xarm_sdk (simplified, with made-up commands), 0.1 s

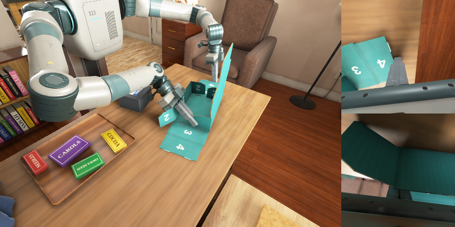R 680 -134 25, 74 3 -67, -5 100 0, 2. L 639 260 14, 19 4 -98, 5 100 5, 0. Base. Camera 839 -641 522, -36 67 -66, 87 49 2
right.set_servo_cartesian([680.1, -134.0, 24.8, -179.9, 48.2, -177.3])
right.set_gripper_position(12)
left.set_servo_cartesian([638.6, 259.5, 14.3, 177.3, 10.7, 176.9])
left.set_gripper_position(0)
base.move(0.0, 0.0, 0.0)

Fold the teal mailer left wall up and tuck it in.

right.set_servo_cartesian([681.3, -133.1, 4.8, -179.4, 45.5, -176.4])
right.set_gripper_position(0)
left.set_servo_cartesian([636.9, 254.7, 15.7, 183.4, 17.7, 189.5])
base.move(0.1, 0.0, 0.0)
